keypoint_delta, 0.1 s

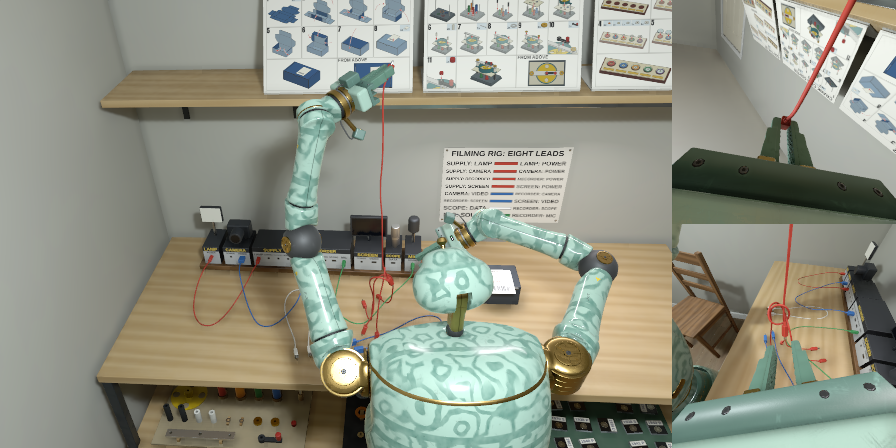R 194 994 1250, -84 54 -5, -20 -23 95, 22. L 93 454 1263, 77 -28 57, -57 11 82, 11. Base. Camera 1262, -3 57 82, 100 4 0

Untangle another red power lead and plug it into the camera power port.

R486482485514519513502501502 L500500500507499491494501509 B500500500
